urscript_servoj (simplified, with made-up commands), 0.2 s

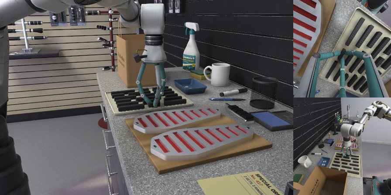R joints 117 24 -111 105 107 -75 -23, 572 -29 20, 0 0 -100, -14 99 0, 15, tips 0 -12 200, 12 8 200, -12 9 200. Torso joints 293. Base. Camera 432 -833 323, 13 94 -33, 99 -14 -1
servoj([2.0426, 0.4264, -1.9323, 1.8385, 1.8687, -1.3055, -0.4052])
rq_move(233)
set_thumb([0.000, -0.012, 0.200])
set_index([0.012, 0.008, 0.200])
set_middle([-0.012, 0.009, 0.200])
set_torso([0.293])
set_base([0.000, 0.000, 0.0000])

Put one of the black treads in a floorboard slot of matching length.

rq_move(255)
set_thumb([0.000, 0.004, 0.194])
set_index([0.003, -0.003, 0.195])
set_middle([-0.003, -0.003, 0.195])
